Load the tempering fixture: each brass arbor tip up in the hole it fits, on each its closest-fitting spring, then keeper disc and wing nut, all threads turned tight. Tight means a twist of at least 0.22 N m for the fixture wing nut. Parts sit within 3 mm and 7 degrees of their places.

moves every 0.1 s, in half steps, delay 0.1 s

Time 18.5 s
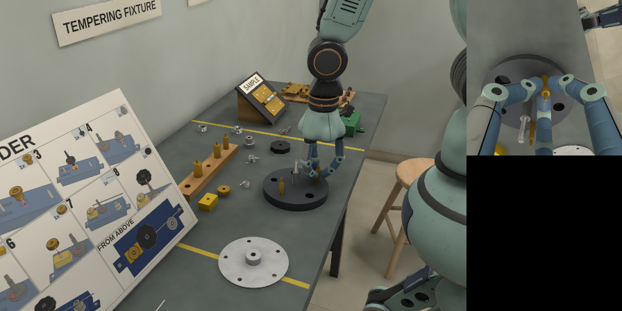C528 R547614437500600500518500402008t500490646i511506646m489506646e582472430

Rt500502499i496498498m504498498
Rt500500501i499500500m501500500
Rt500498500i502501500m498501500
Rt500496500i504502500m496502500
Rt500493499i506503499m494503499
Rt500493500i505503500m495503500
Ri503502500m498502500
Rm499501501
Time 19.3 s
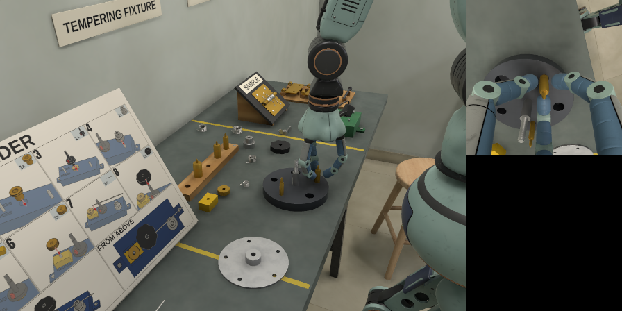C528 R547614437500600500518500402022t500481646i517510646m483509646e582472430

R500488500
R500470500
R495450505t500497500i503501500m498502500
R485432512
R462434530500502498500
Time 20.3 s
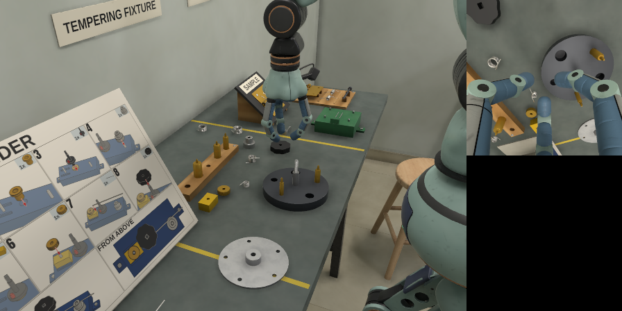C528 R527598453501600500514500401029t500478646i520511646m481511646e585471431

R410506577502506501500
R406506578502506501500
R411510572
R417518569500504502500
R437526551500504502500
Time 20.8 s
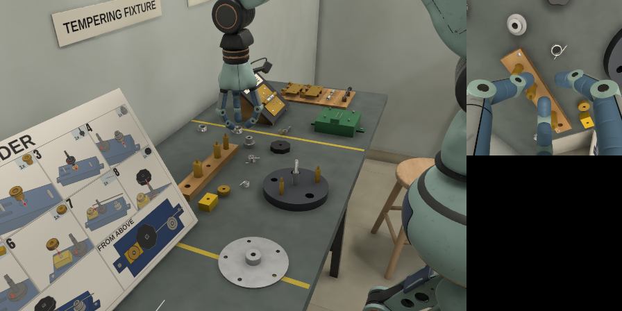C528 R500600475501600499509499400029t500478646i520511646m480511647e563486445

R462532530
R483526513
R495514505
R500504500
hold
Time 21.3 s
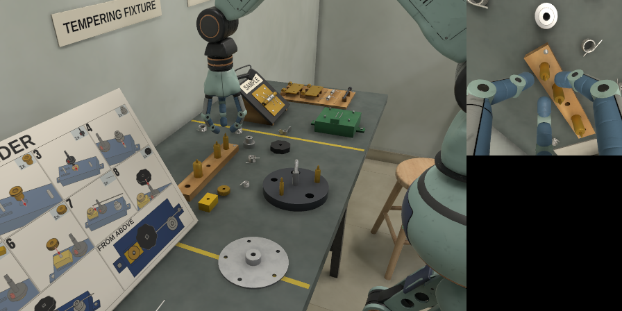C528 R495605480500600500508500400029t500478646i520511646m480511647e557492448

hold
hold
R500518500
R502536501t500505500i496498500m504498500
R502540501
R500534500m504498500
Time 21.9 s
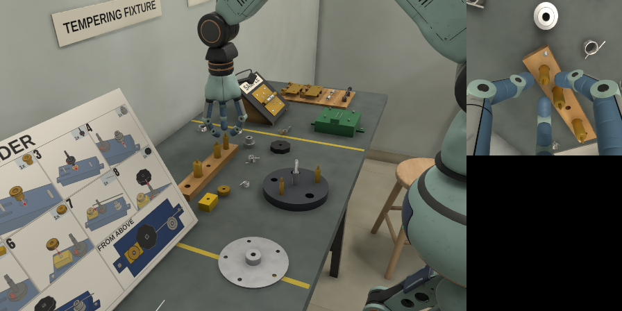C528 R495610480500600500508500400026t500480646i518510646m482511647e555494449

R500520500t500505500i496498500m504497500
R500508500t500504500i496498500m504497500
Rt500504500i496498500m504497500
Rt500505500i496498500m505498500
Rt500505500i496498500m505498500
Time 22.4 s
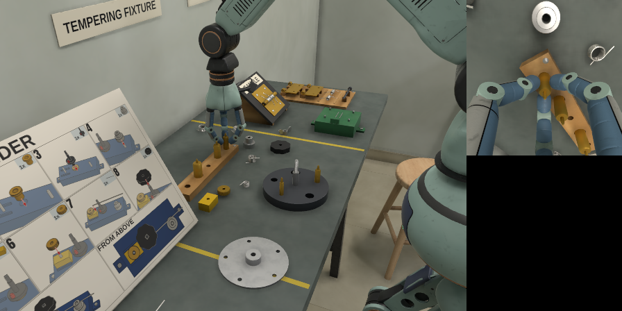C528 R495614480500600500508500400014t500486646i514508646m487507647e554495450

Rt500501499i498499499m503499498
R500496500t500504497i494496496m507496495
R500478500500502500500t500507495i490494493m510493493
R503456495t500508496i489494494m511493494
R520440472500510500500
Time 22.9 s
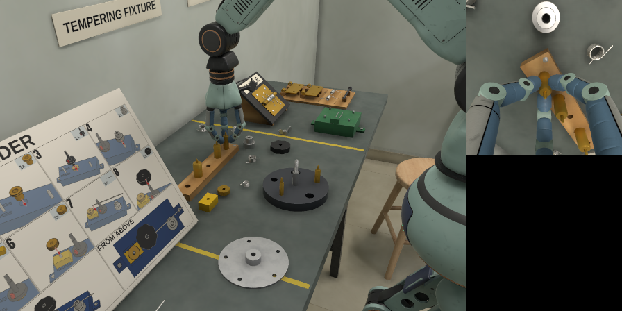C528 R495612480500600500507500400011t500487646i512507646m489506646e555494449

R536436447500520500500
R556452420500530500500
R568476402500536500500
R572494395500540498500
R573502397500540498500
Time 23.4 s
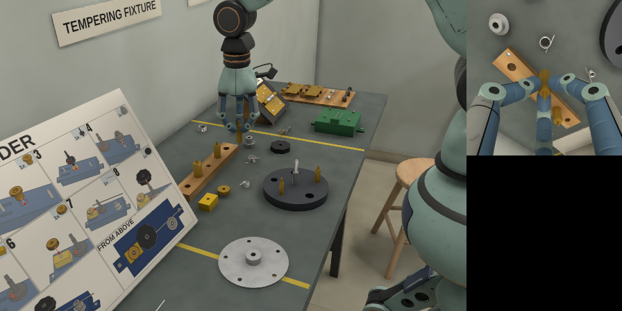C528 R508599461499600501483500401010t500488646i512506646m489506646e571478436

R568518402498536499500
R561532414498532500500
R537540445500520500500
R518540475500510498500
R506528492
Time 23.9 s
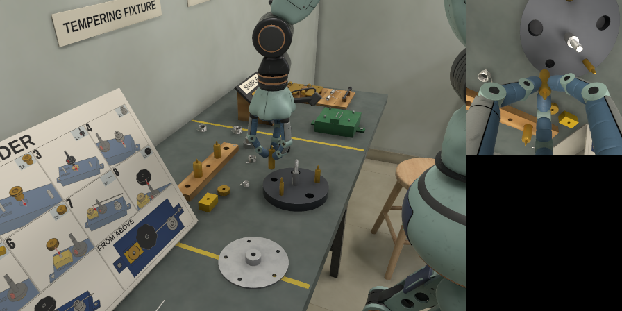C528 R523606440500600501457501410010t500488646i512506646m489506646e575475430

hold
hold
hold
R500502500
R500506500
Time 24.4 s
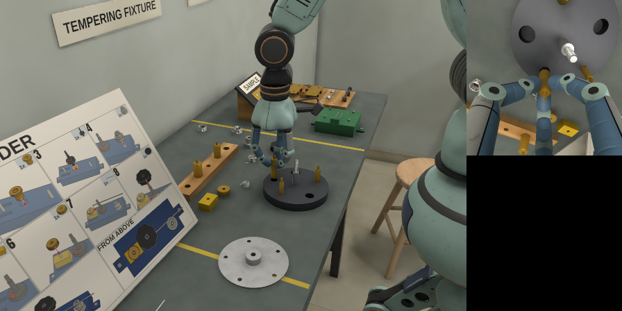C528 R523608440500600500456501410010t500488646i512506646m489506646e573476430

R500508500
R500510500
R500514500
R500518500
R500516500
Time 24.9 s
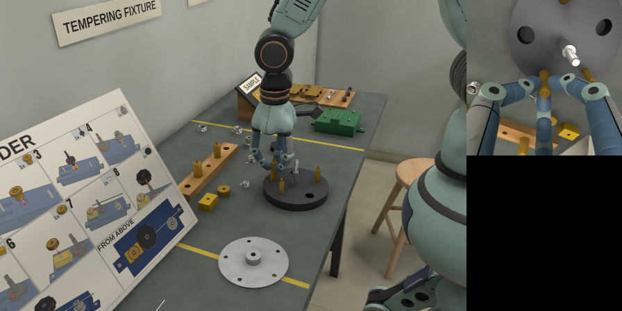C528 R523611440500600500456501410010t500488646i512506646m489506646e572477431

R500514500
R500508500
hold
R500500500
hold
Rt500506497i492496496m508496496
Rt500502499i497499499m503499499
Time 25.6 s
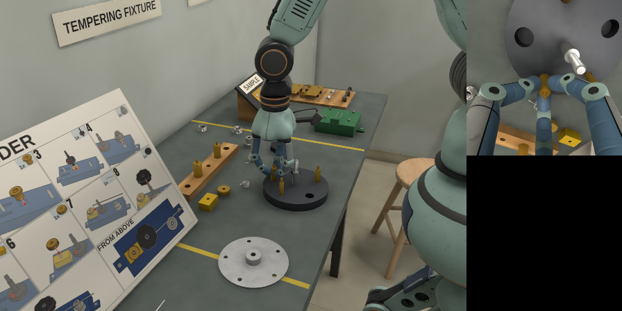C528 R523614440500600500456501410010t500488646i512507646m488506646e569478431

Rt500499500i501501500m499501500
Rt500497500i503502500m497502500
Rt500495500i504502500m496502500
Rt500493500i506504500m494504500
Ri504502500
Rm497502500
R500496500
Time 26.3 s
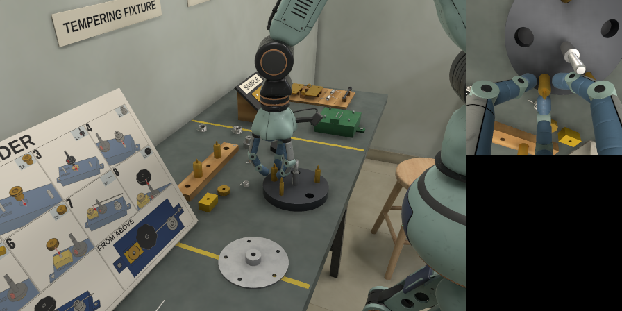C528 R523614440500600500456501410024t500480646i518510646m483510647e569478431

R500478500
R498458500t500497500i503502500m498501500
R488438509500506500500
R473430523500512500500
R446444549500524500500m499501500
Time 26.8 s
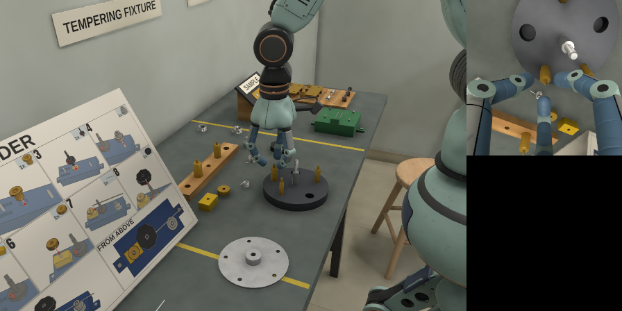C528 R521604441500600500454500411031t500477646i520511646m480511647e577474430

R421470570500536500500
R407492582500542500500
R407504582500542500500
R414516574500538502500
R422524567502534501500
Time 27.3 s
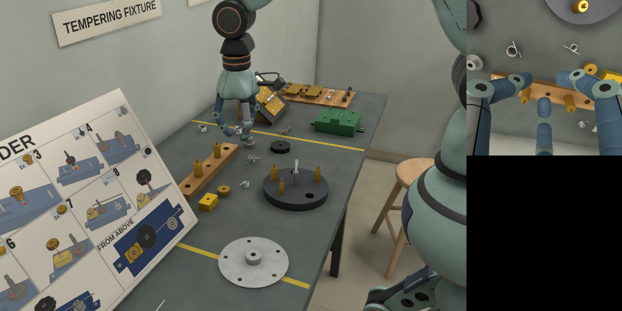C528 R502598458501600499430500429032t500476646i521512646m480512647e566481437

R448532546502524501500
R472534526500514502500
R490522509
hold
R500500500
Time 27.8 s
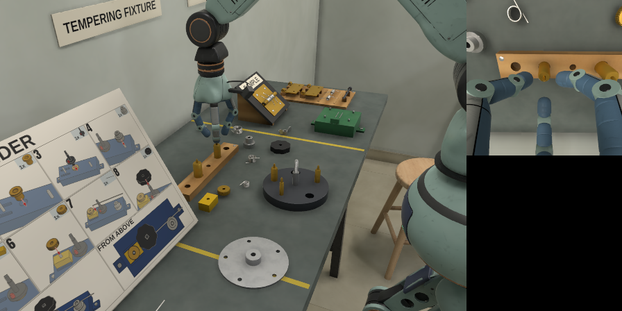C528 R490605469500600499417500444032t500476646i521512646m480512647e555492443

hold
R500504500
R500518500
R500534500t500504500i496498500m504497500
R500540500
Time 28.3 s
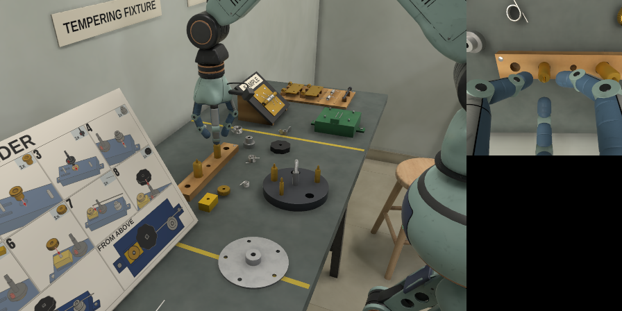C528 R490606469500600500417500444032t500476646i521512646m480512647e555492444

R500534500t500504500m504497500
R500520500t500504500i496498500m505497500
Rt500504500i496498500m505498500
Rt500504500m505498500
Rt500504500i496498500m505497499
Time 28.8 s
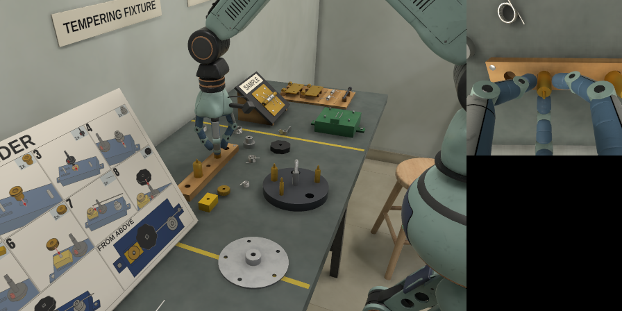C528 R490614469500600500417500444020t500482646i516509646m485508647e552495445

Rt500504500i496498500m503498499
Rt500501500i499499500
R500496500t500504497i494497496m507496496
R502478500t500508495i489494493m512493493
R505454495t500511494i487492492m515491491
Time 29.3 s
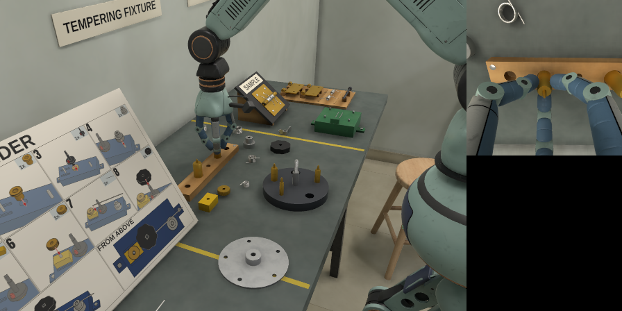C528 R490613469500600500417500444015t500484647i514508647m488507647e552495445

R525432477500502500500t500507497i492495496m510494495
R550422454500504500500i491495496
R574436434500504500500t500508497i490495495m511493494
R589456419500504498500t500509496i488494494m513493493
R594470414500506498500t500510495i488493493m513492492
